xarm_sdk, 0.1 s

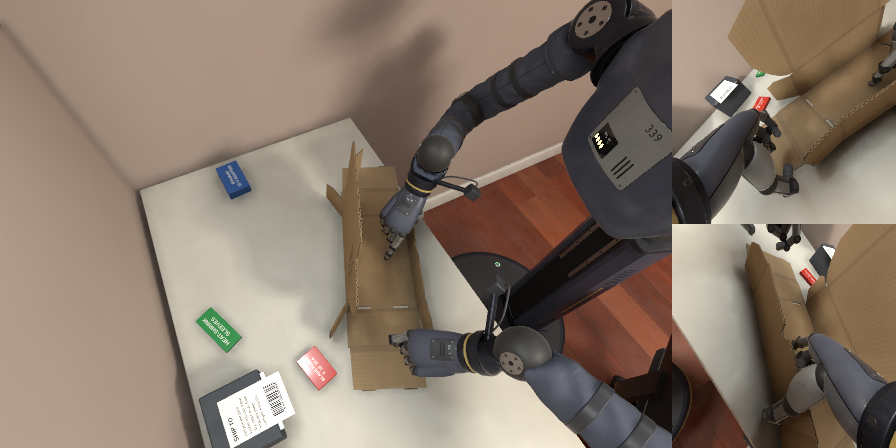R 432 -30 17, -6 -7 -100, 69 72 -9, 69, tips 16 -7 123, 16 110 122, 6 44 74, -10 40 66, -21 39 60. L 453 229 53, -2 -15 -99, -98 18 -1, 29, tips 16 -17 107, 16 -77 108, 6 -43 74, -10 -40 66, -21 -39 60. Base. Camera 623 381 776, -4 -52 -85, -100 9 0
right.set_servo_cartesian([432.3, -29.7, 16.9, -174.6, 0.2, 136.1])
right.set_gripper_position(613)
right.move_thumb(16.3, -7.4, 123.0)
right.move_index(15.6, 109.9, 121.8)
right.move_middle(6.0, 43.8, 74.4)
right.move_ring(-9.6, 40.4, 66.4)
right.move_little(-21.3, 39.0, 59.8)
left.set_servo_cartesian([452.6, 229.1, 53.2, -179.6, -8.6, -100.4])
left.set_gripper_position(253)
left.move_thumb(15.9, -16.7, 106.6)
left.move_index(16.1, -76.9, 107.7)
left.move_middle(6.2, -43.4, 74.0)
left.move_ring(-9.7, -40.2, 66.2)
left.move_little(-21.5, -39.2, 59.7)
base.move(0.0, 0.0, 0.0)

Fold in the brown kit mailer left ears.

right.set_servo_cartesian([431.3, -30.7, 3.7, -171.1, 0.0, 136.3])
right.set_gripper_position(592)
right.move_thumb(16.3, -7.1, 124.0)
right.move_index(18.6, 105.4, 124.5)
right.move_middle(6.0, 43.9, 73.8)
right.move_ring(-9.7, 40.4, 65.6)
right.move_little(-20.4, 39.0, 59.4)
left.set_servo_cartesian([446.5, 227.4, 46.6, -180.0, -10.0, -94.2])
left.set_gripper_position(254)
left.move_thumb(15.8, -16.5, 106.8)
left.move_index(15.5, -77.1, 107.9)
left.move_middle(6.3, -43.4, 74.1)
left.move_ring(-9.8, -40.2, 66.3)
left.move_little(-21.3, -39.2, 59.8)
